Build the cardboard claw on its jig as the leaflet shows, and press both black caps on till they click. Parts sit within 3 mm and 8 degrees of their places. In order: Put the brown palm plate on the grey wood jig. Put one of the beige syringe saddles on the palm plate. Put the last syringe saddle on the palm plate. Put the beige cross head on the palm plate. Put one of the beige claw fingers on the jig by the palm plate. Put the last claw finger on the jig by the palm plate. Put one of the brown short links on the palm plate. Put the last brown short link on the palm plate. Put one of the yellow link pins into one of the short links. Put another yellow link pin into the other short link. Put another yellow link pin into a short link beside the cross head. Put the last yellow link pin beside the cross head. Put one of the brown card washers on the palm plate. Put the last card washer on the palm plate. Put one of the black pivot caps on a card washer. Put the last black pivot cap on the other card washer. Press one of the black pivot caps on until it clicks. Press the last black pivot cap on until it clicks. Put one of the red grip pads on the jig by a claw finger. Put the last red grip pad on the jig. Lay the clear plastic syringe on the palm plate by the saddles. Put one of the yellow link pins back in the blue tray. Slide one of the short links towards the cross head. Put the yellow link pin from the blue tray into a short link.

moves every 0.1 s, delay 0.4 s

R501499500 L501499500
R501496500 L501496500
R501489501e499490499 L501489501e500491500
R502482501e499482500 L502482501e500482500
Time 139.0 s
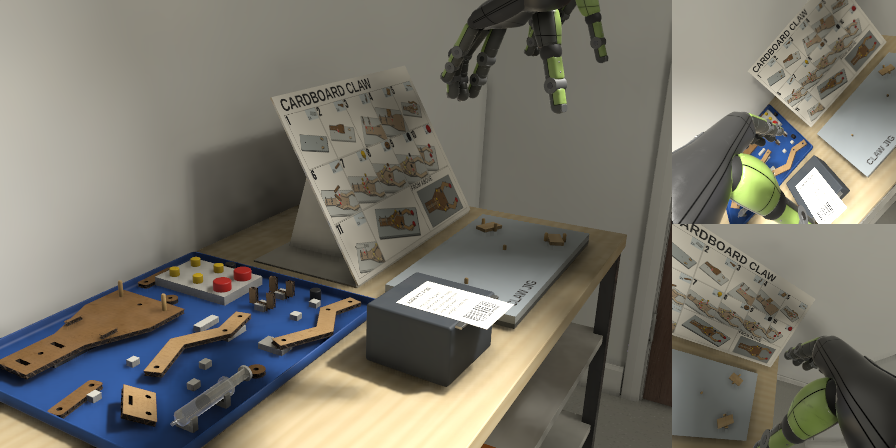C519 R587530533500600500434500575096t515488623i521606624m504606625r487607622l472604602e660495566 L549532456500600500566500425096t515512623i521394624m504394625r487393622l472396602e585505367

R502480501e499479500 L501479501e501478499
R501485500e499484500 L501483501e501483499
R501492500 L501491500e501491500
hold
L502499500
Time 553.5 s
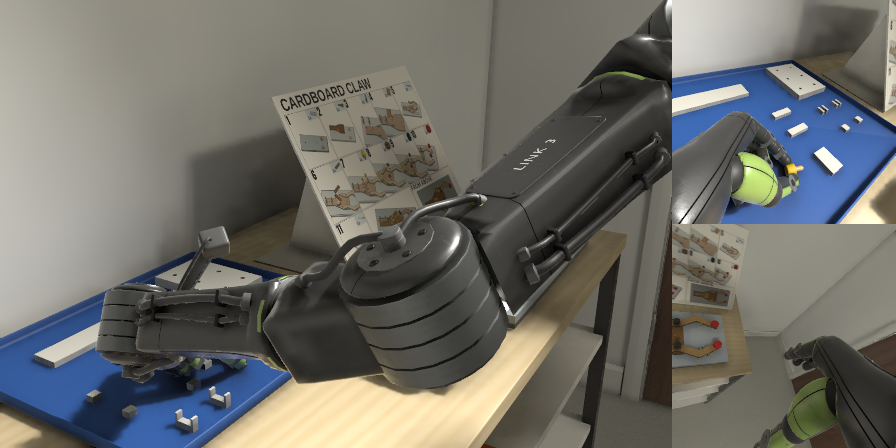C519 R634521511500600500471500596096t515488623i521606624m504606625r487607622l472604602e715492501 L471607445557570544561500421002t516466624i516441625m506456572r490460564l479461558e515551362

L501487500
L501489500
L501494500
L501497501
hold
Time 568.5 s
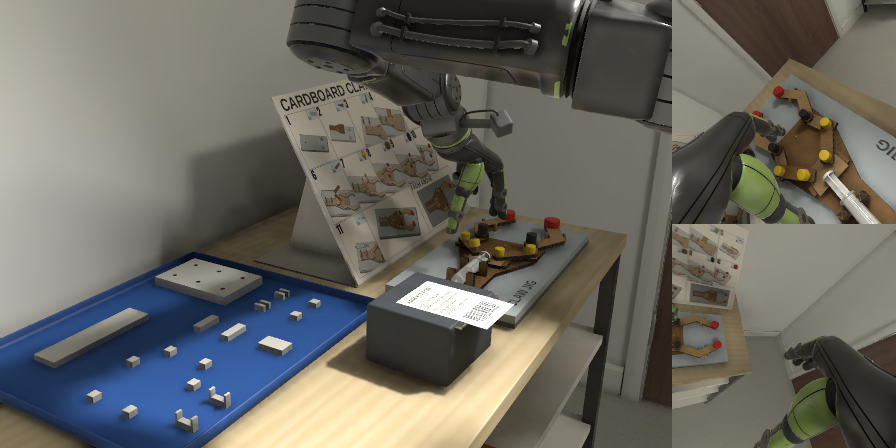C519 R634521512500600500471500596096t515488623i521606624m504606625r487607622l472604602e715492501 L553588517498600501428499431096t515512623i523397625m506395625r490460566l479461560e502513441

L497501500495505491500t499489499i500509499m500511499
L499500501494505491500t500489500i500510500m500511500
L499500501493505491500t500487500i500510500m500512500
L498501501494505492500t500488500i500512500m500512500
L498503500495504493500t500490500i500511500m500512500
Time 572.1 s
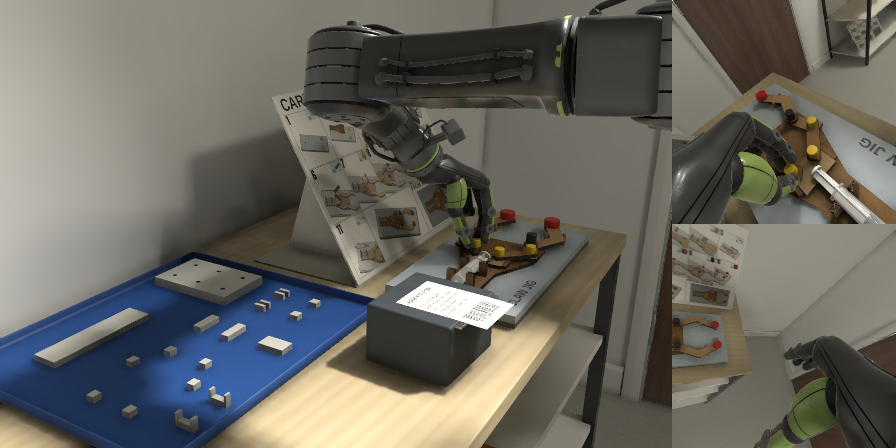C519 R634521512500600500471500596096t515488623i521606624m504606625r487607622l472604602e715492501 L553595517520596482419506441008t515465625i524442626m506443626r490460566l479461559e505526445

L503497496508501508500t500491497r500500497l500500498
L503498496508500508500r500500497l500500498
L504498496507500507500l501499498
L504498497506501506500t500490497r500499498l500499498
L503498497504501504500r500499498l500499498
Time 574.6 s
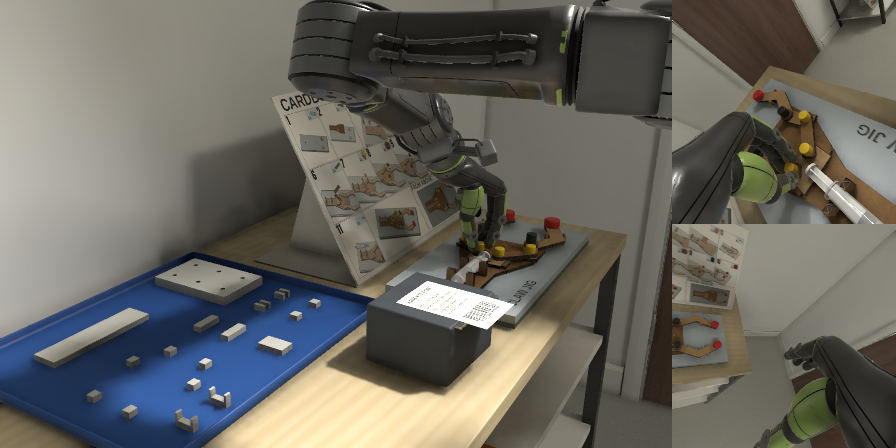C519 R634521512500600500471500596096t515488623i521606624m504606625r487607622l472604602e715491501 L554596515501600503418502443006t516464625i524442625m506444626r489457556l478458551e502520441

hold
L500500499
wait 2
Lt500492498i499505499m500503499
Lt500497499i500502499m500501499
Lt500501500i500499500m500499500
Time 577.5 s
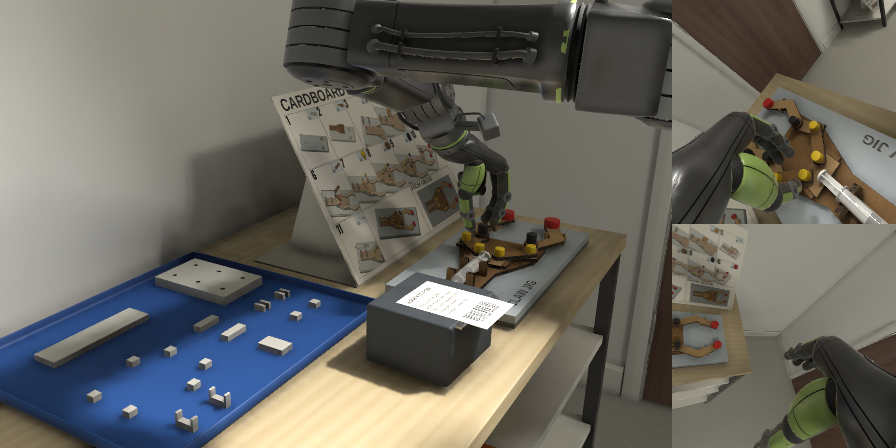C519 R634521512500600500471500596096t515488623i521606624m504606625r487607622l472604602e715491501 L555586515501600503418502443025t515473625i524433625m506433626r490460566l479461559e501516439

L503494488
hold
hold
L501499499
hold
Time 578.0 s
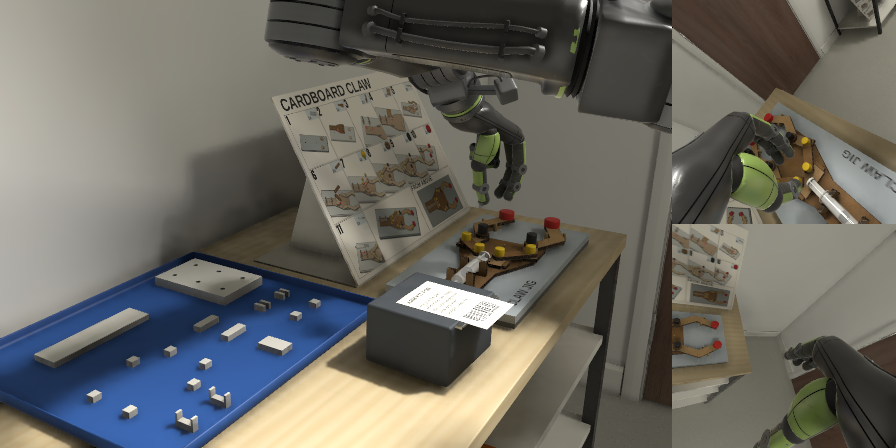C519 R634521511500600500471500596096t515488623i521606624m504606625r487607622l472604602e715492501 L556574503501600503418503443025t515473625i524433625m506433626r490460566l479461559e497510428

hold
hold
hold
hold
hold
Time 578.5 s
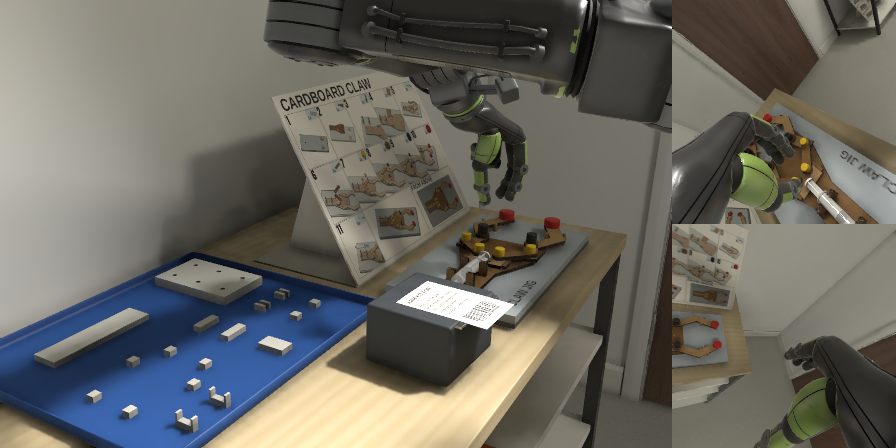C519 R634521512500600500471500596096t515488623i521606624m504606625r487607622l472604602e715492501 L557574503501600503418502443025t515473625i524433625m506433626r490460566l479461559e497509428

hold
hold
hold
hold
hold
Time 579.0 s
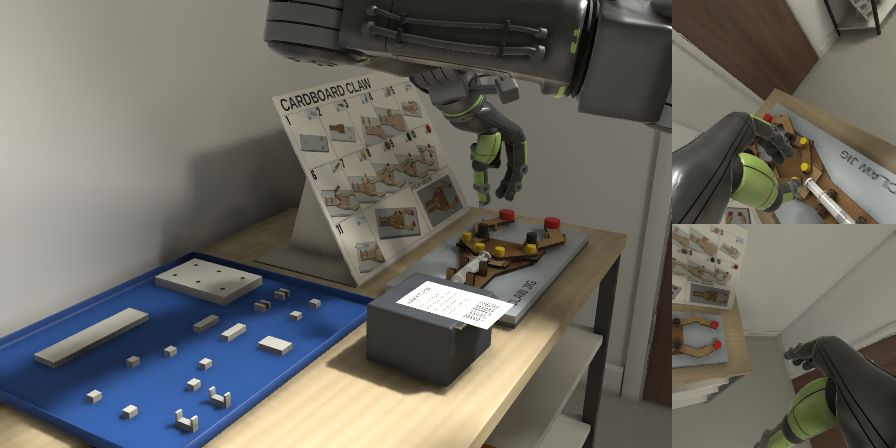C519 R634521512500600500471500596096t515488623i521606624m504606625r487607622l472604602e715492501 L557574503501600503418502443025t515473625i524433625m506433626r490460566l479461559e497509428

hold
hold
hold
hold
hold
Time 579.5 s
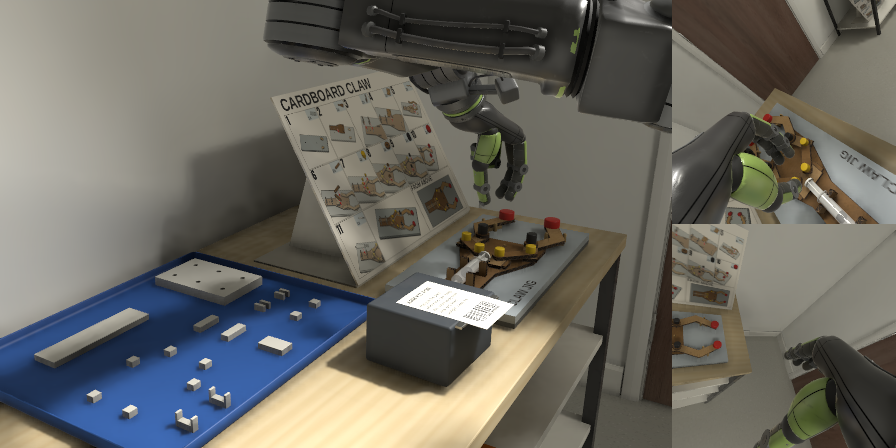C519 R634521512500600500471500596096t515488623i521606624m504606625r487607622l472604602e715492501 L557574503501600503418502443025t515473625i524433625m506433626r490460566l479461559e497509428

done
